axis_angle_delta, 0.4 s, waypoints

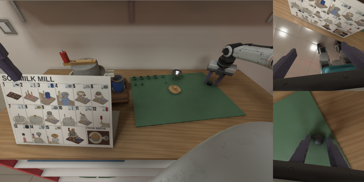R 390 -771 29, 13 -24 -96, -87 -49 0, 46. L 416 146 373, 0 0 -100, 0 -100 0, 128. Base. Head -30 43. Camera 142 -42 491, 63 -37 -68, -50 -87 0

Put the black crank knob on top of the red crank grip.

right position: 0.0 0.0 -0.2; rotation: -0.11 -0.99 0.02 0.1; gripper: 0.6
left position: 0.0 0.0 0.0
base: 0.0 0.0 0.0
